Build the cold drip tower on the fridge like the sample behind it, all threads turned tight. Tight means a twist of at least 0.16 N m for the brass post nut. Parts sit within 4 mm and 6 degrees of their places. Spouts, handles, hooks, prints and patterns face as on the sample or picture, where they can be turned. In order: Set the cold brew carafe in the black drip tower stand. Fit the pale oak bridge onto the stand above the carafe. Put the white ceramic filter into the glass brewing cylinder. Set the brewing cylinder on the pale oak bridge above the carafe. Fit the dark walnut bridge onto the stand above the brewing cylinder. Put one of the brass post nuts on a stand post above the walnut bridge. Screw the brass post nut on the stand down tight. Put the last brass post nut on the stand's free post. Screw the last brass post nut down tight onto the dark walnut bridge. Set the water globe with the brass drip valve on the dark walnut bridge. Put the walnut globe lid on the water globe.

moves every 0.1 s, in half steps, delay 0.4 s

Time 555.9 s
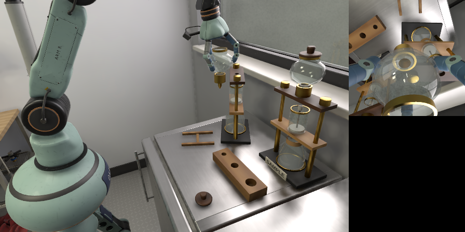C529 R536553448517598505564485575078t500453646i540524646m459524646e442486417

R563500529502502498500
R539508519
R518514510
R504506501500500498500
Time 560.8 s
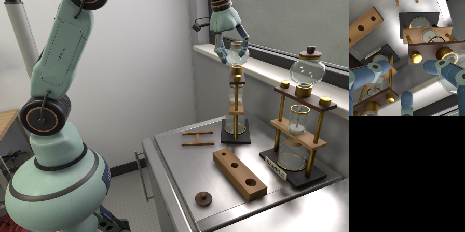C529 R543550438518598510567480572050t500467647i528516647m472516647e448489415

R466574434t500503501i499499501m501499501
R464574434502500500500t500507498i490494496m510494496
R464574434t500492504i512506506m488507506
R466574434502500502500t500495502
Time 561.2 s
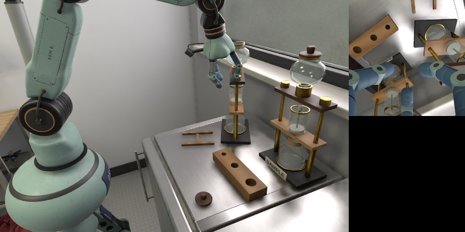C529 R535566424518598512567479571033t500474646i521512645m479512645e441484409

R466576434
R467576436
R467576436502502502500
R467576438
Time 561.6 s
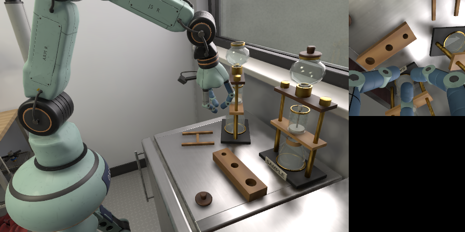C529 R528582409518597513567478571021t500479645i515508644m485509644e439483404

R467578436502500500500
R467576436
R467576438
R468578442502500502500
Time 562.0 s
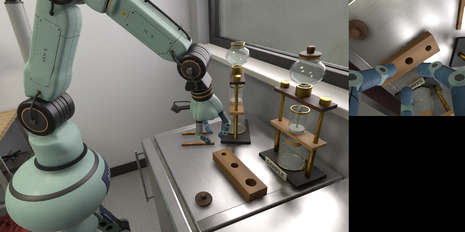C529 R520599395517597515568477570034t500475647i522512647m478513647e442484399

R473572449
R480560458
R486546474500502500500
R492532487
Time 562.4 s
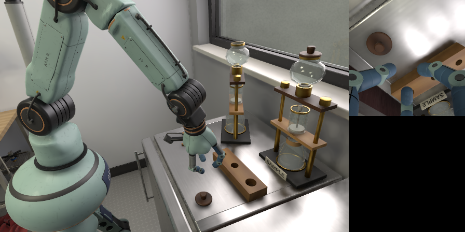C529 R513616381517597516568476570035t500475647i522512647m478513647e448489391

R495518497
hold
R500500500
hold
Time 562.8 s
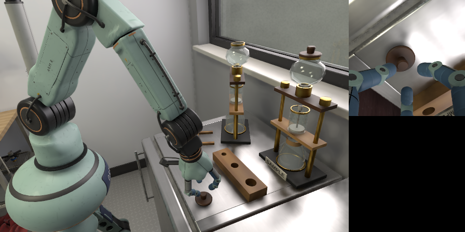C529 R509628373517597517568476569035t500475647i522512647m478513647e455495383

hold
R502506502
R505512503
R504520501502500500500
R502526502t500503500i498499500m502499500
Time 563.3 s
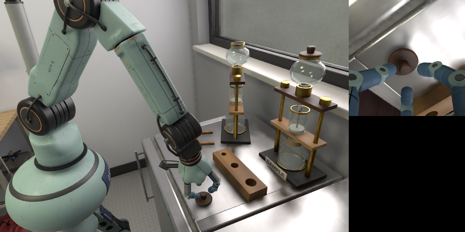C529 R509630372517597517568476569035t500475647i522512647m478513647e456497383

R502522500t500505500i495498500m505497500
R500516500t500505500
R500510500t500505500i495498500m505497500
Rt500505500i495497500m505497500
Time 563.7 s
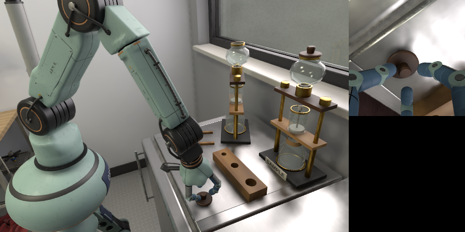C529 R510633373517597518568475569034t500475647i522512647m478513647e458499382

Rt500504501i495497500m505497500
Rt500504501i495497500m505497500
Rt500500499i497498499m503498499
Rt500505497i491494495m509495495
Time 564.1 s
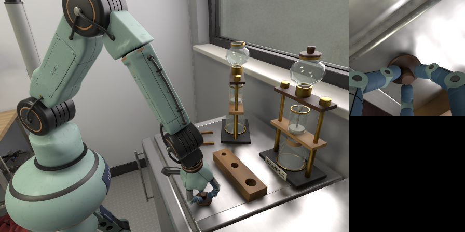C529 R510636373517597518568475569022t500482646i517510647m483510647e460501381

Rt500509494i485491490m515491490
Rt500512494i483490489m517491489
Ri484491490m516492490
Ri484492491m515492491
hold
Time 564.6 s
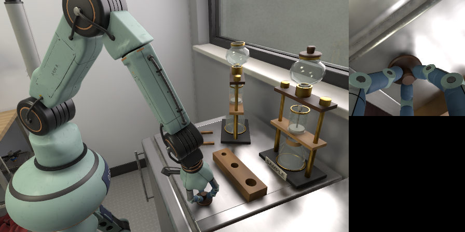C529 R510636373517597518568475569017t500484646i515509647m486508647e460501381

R500490500
R500478500
R500460502500502500500
R501440506500506502500
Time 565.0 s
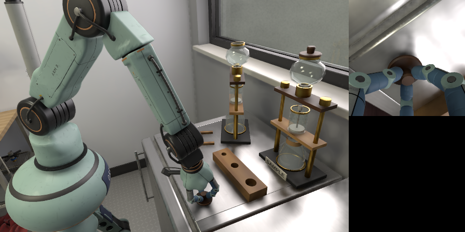C529 R510637373517597518568475569015t500485646i514508646m487507646e460501381

R504424514500508502500
R507412523500508500500
R511410537500508500500
R513414551500508500500
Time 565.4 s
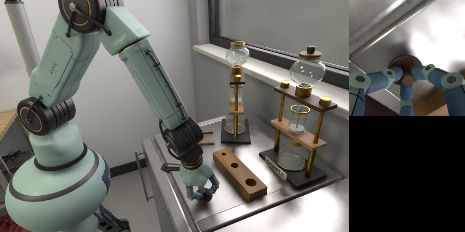C529 R510632373517597518569475568015t500485646i514508646m487507646e457498382

R519422562500508500500
R522430572500510500500
R525440577500510502500
R526444583500508502500
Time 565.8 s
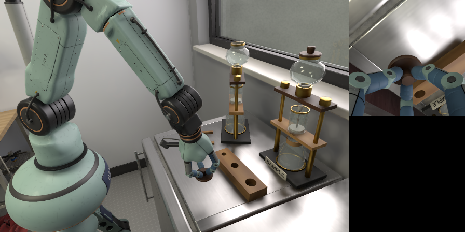C529 R511613378518597516573476564015t500485646i514508646m487507646e446488390

R528444583502508500500
R529440579502508500500
R532434572500508500500
R536430568500510500500
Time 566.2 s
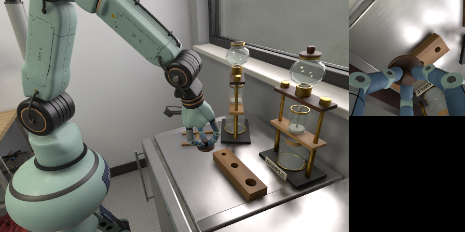C529 R516597393519597515577476559015t500485646i514508646m487507646e438482398

R537426559502510500500
R538420555502508498500
R537418549502508498500
R539418545502508500500
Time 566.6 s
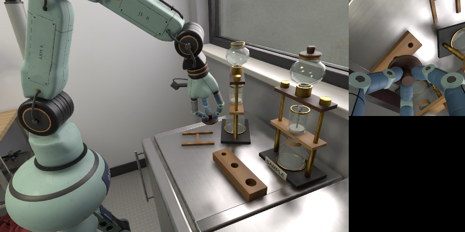C529 R522584411519597513581477554015t500485646i514508646m487507646e435481404

R541416545500510500500
R541420545500510500500
R542422553500508500500
R543428559502508500500
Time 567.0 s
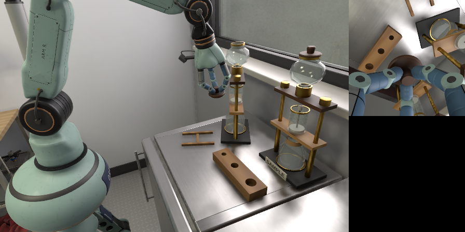C529 R530566423521597512584476548015t500485646i514508646m487507646e434481408

R546436566502510498500
R547444572500510498500
R546458580500510498500
R544472585502508500500
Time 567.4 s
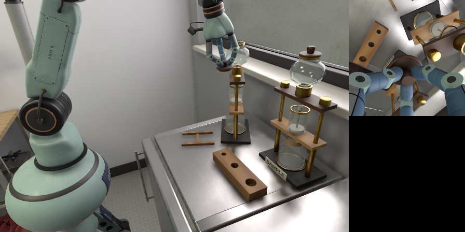C529 R538548434521597511587476542015t500485646i514508646m487507646e440484412

R541484579502508498500
R536496566501508496500
R523506545502506498500
R511516523
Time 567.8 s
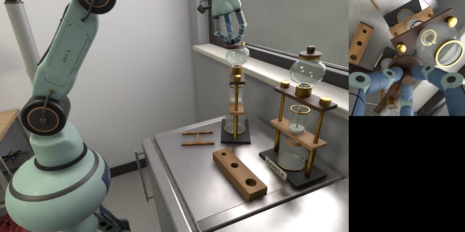C529 R548536450522597509590476535015t500485646i514508646m487507646e453494420

R505514507500502502500
hold
R502504502
hold
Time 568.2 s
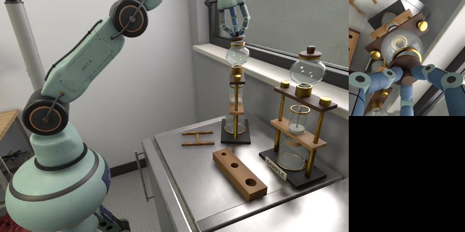C529 R555534464524597509592475530015t500485646i514508646m487507646e468512430

hold
R500504498
R500510498500500502500
R500514498501500504500t500512494i485491491m514492492
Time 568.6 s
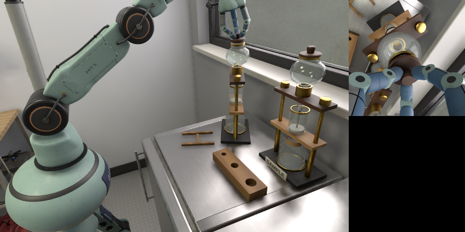C529 R556536465523597509592476529015t500485646i514508646m487507646e470515431

R502514500
R502510502
hold
R500502500
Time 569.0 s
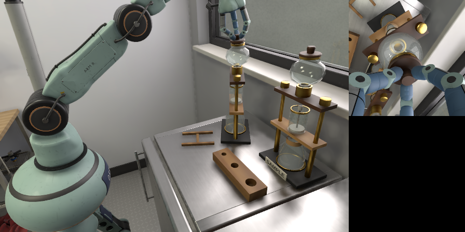C529 R555537465521597509593477529015t500485645i514508646m487507646e469514431

hold
Rt500510495i486491492m513493493
R500500500t500505498i493496497m506497497
R500498500t500499500i501500500m499500500
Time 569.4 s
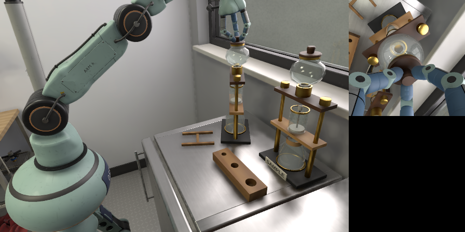C529 R555538465521597509593477529014t500486645i514508646m487507646e469514431

Rt500497500i502501500m498501500
R500498500t500496500i504502500m496502500
R500496500t500494501i505503500m495503500
Rt500494501
Rt500496501i502502500
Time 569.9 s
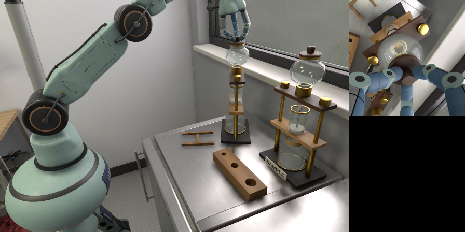C529 R556538465521597509593477529017t500484646i515509647m485508646e469514431

hold
hold
R500494500t500499500
R500482500501500496500
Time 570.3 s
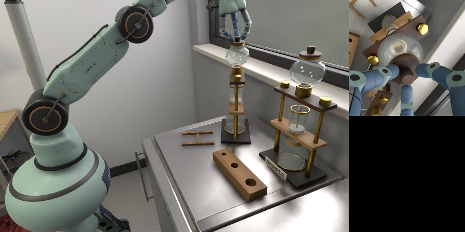C529 R556538465521597509593477529029t500478646i520511647m481511646e470515431

R493472497503500493500
R475466491503498492500
R453472482
R432482473
R419488469
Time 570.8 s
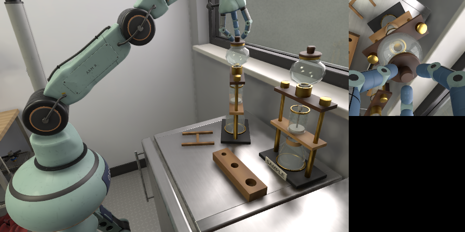C529 R556536465522597509593476529030t500477646i520512647m480511647e470515431

R415488468
R421490471
R436494475
R453496482
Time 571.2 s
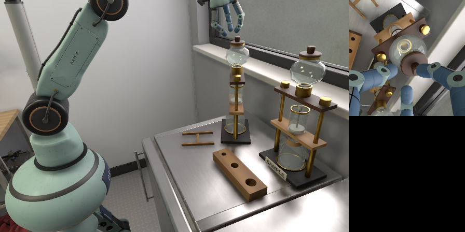C529 R547531461526596511591472530030t500477646i520512647m480511647e453494424

R470496488
R485498494
hold
hold
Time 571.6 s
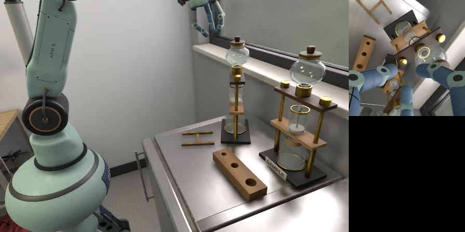C529 R529528455527596511591471529030t500477646i520512647m480511647e433481417

hold
hold
hold
hold
